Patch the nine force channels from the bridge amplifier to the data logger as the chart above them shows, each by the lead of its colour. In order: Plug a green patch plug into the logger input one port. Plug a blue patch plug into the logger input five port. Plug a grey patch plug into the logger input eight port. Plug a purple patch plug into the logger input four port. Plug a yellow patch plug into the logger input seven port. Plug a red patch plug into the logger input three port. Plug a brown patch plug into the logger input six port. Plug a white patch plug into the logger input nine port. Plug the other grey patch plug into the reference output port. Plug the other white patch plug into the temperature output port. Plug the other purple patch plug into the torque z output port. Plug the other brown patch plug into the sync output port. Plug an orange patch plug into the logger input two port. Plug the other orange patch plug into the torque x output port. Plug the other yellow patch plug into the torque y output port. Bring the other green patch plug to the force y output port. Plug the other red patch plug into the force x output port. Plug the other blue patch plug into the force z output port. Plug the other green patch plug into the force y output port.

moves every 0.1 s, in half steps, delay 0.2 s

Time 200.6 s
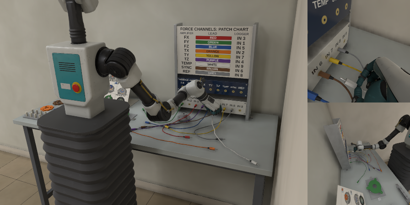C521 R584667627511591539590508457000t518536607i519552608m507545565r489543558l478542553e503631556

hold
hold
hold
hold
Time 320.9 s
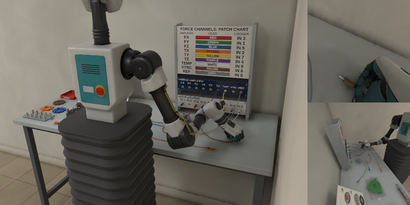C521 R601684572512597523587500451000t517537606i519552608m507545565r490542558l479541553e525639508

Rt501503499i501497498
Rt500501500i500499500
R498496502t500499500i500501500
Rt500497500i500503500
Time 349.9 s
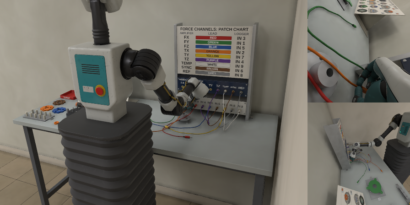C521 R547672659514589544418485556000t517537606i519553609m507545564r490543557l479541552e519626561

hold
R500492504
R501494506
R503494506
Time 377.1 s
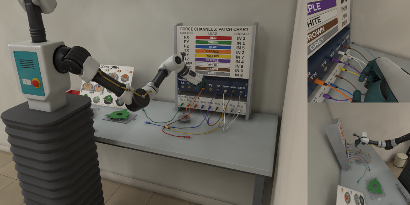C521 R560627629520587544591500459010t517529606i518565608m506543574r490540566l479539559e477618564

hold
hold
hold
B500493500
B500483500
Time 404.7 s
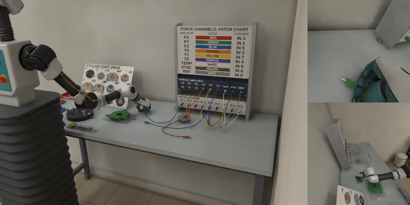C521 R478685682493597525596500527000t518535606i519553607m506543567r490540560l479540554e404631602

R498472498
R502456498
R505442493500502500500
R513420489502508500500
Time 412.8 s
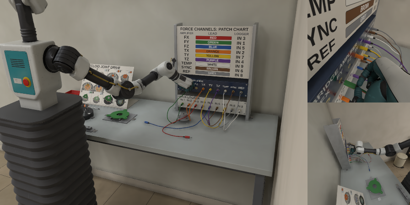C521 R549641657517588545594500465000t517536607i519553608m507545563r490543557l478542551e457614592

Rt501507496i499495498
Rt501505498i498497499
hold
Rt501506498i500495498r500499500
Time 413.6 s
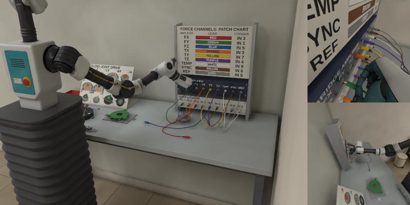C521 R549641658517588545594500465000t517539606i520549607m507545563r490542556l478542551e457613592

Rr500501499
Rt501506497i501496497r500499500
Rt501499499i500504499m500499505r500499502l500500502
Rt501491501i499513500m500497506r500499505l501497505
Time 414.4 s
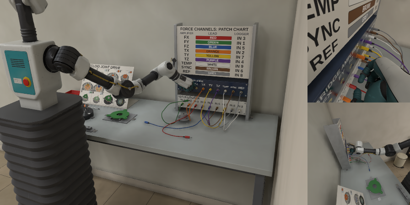C521 R549641658517588545594500465008t518530607i518563607m507543569r490541562l479538557e457613592

Rr500500502
Rt500501500i500499500r500500502
hold
Rr500499501
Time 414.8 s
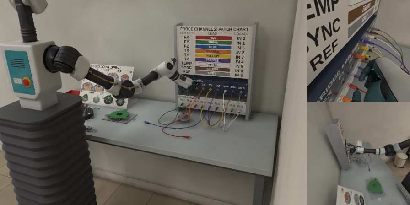C521 R549641658517588545594500465011t518529607i518565608m507544575r490541565l479539559e457613592

Rr500499501
hold
R496494498
R495486492
R493476487
R490462477
R489452465
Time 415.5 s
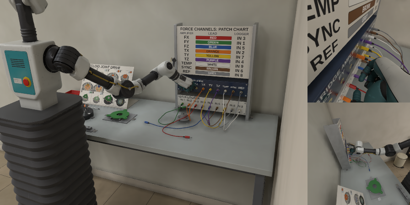C521 R549640657517588545594500465010t518530607i518565608m507544575r490540566l479539559e457614591

R491448441
R491452421
R491474400500504502500
R490500390501508506500
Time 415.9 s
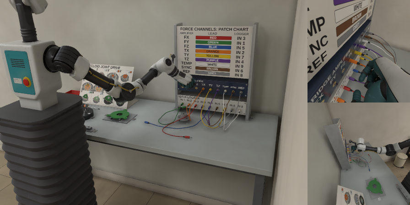C521 R548632649517587545593500464010t518530607i518565608m507544575r490540566l479539559e460617581

R490528394501516512500
R491542402501524516500
R491548422500530518500
R492544436500534518500
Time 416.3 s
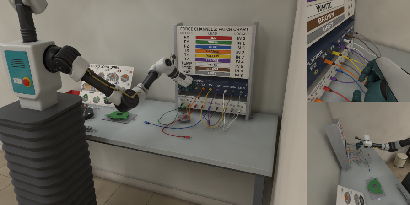C521 R546634629516588545590505458010t518530607i518565608m507544575r490540566l479539559e465619559

R493538448500536518500
R494534454499538516500
R494532458497538514500
R493530463497538514500
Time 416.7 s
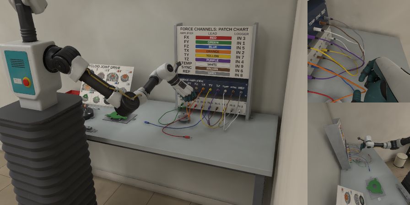C521 R545643616516590542577515438010t518530607i518565608m507544575r490540566l479539559e465618553

R493526465495538512500
R491524467495538512500
R491524469495538511500
R491522471495538509500
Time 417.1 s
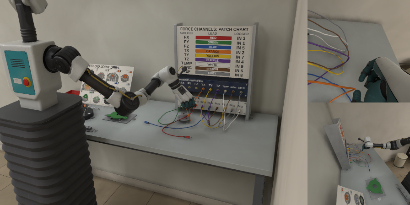C521 R544648609517592536560520422010t518530607i518565608m507544575r490540566l479539559e465619556

R489522471493538507500
R489520471493538507500
R487522471492540505500
R487520471490540505500
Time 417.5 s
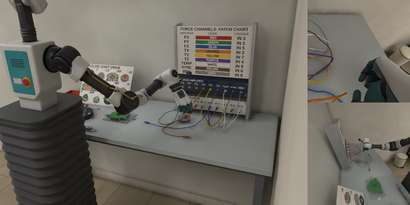C521 R543654603520594528537520409010t518530607i518565608m507544575r490540566l479539559e464619560

R485522471488540503500
R485520471488538503500
R483520471488538501500
R483520471488538501500
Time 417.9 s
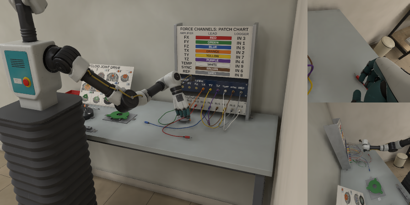C521 R541659596523596515507514401010t518530607i518565608m507544575r490540566l479539559e463619568

R481522472486538499500
R481526470486536499500
R481540468488530499500
R483550467490524499500
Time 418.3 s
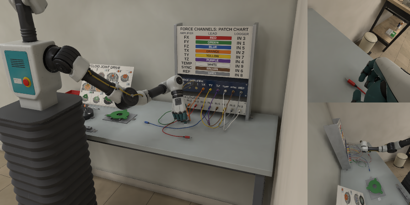C521 R539664591524597503484507401010t518530607i518565608m507544575r490540566l479539559e463618572

R488550475
R493540485
R495524492500500500500
R496506498
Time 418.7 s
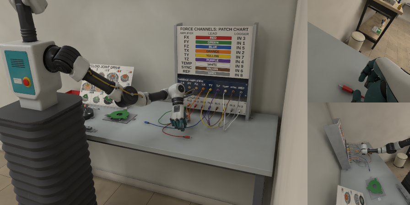C521 R536674585524597492468500405010t518530607i518565608m507544575r490540566l479539559e461618576

hold
hold
hold
R496508498
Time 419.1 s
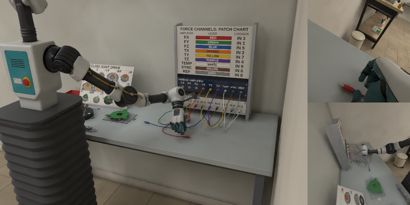C521 R536677584524597492468500405010t518530607i518565608m507544575r490540566l479539559e461618577

R496522498500498500500
R496530500
R496528500
R496520500
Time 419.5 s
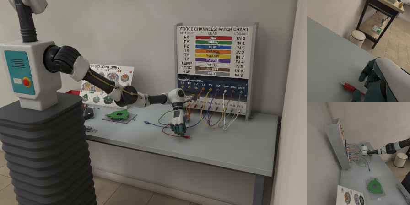C521 R536681584524597492469500405010t518530607i518565608m507544575r490540566l479539559e461617579

R496514498
hold
hold
hold
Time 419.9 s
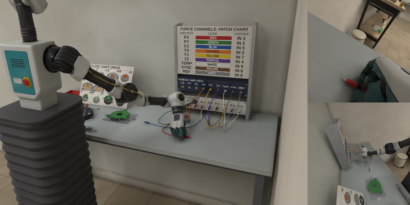C521 R536685585524597492469500405010t518530607i518565608m507544575r490540566l479539559e461615582

Rt500504500i500495500
hold
Rt500504500i501495500
Ri501495500
Rt500502500i501495500
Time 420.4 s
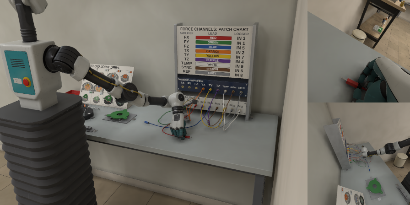C521 R536685585524597492469500405004t518533606i518561608m507544575r490540566l479539559e461615583

Rt499498500i500495500
Rt499496500i500495500
R496496498t500500499i500499499
Rt501505499i501497498m500500498r500500499l500500499
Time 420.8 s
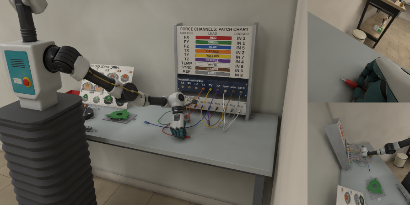C521 R536685585524597492469500405000t517534606i519555608m507544575r490540566l479539559e461615583

Rt501507498i501496497m500500497r500500497l501500497
Rt500504499i500497499m500500497
Rt500504498i500497498m500500497r500500497l501501497
Rt500503499i500498499m500500497r500500497l500500497
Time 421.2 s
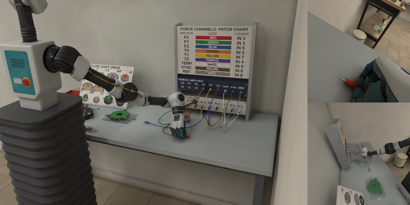C521 R536685585524597492469500405000t518536606i519553607m507544572r490540563l479539557e461615583

Rm500500497l500500498
Rm500500497r500501497l500501498
R496494498i500497499m500500497
R496486498
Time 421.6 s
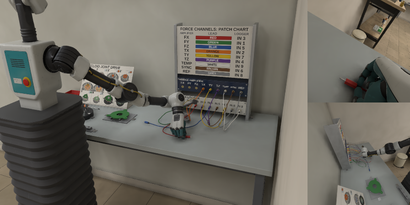C521 R536685585524597492469500405000t518536606i519553607m507544569r490540560l479539554e461615583

R496474498500498498500
R496458500500496498500t501504499m500500499r500501499
R496448502502494498500
R496446502502484498500
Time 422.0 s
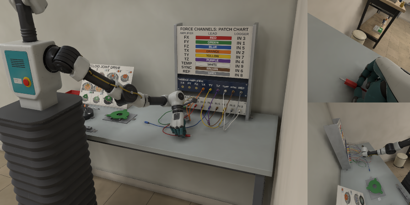C521 R536682585525597492470500405000t517536606i519553607m507544566r490541559l479540553e461616581

R496452502502472498500i501496498l500501499
R497454506502464496500t500505498i501495498m500501499r499501499
R497452510502462496500t500504498i501496498m500501498l500501499
R497448512502460496500m500500499
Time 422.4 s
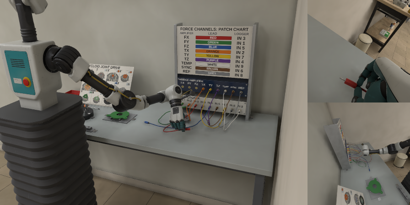C521 R536673586527596496483501402000t518536607i519553608m507544566r490542558l479541553e460621571

R497446516502460496500
R496446522502460496500m500500501
R496444526502460496500l500499500
R495444531502460496500
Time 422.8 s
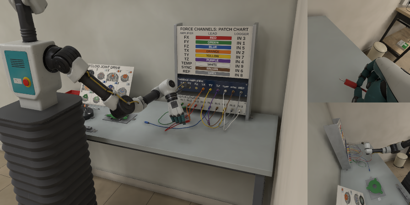C521 R536663589530595505509503400000t517536607i519552608m507544564r490542557l478542552e459625560

R495444537502460496500
R496444543501460494500
R496446549502460496500
R495448557502460496500
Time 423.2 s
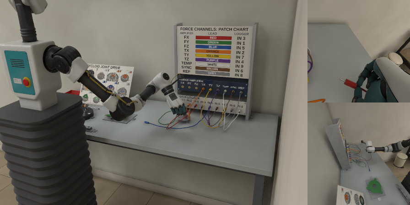C521 R536653596530594514536503407000t517536607i519552608m507545565r490542557l478541552e459625554

R494448567504460496500
R493454575504462496500
R495458583504460496500
R494466593502460496500
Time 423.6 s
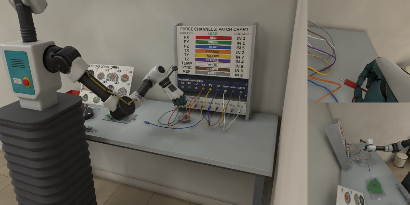C521 R535643608527593523560503420000t517536607i519552608m507545565r490542557l478541552e459624556

R495472603501462494500
R496480611501464494500t501505498
R498488615504468496500t501506497i501495497m500500499
R502492612504474496500r500500499l501501499
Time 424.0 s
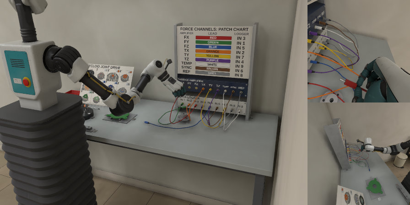C521 R534637629522592532581501441000t517536607i519552608m507545565r490542557l478541552e455625572

R504498610502478496500t501507497i501494497m500500498
R507516596502484498500t501508496i501493496r500501499
R509534576
R510542547t501509495i500492495
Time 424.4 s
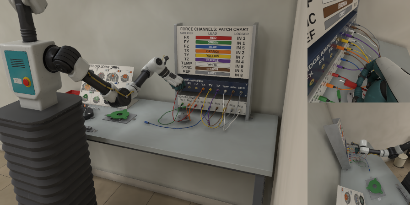C521 R535637649519592535588500453000t517536607i520552608m507545563r490542557l478542551e452622586

R506538526r500500499
R503524508i499493496
Rt502507496
R498498498t502505498i497496498
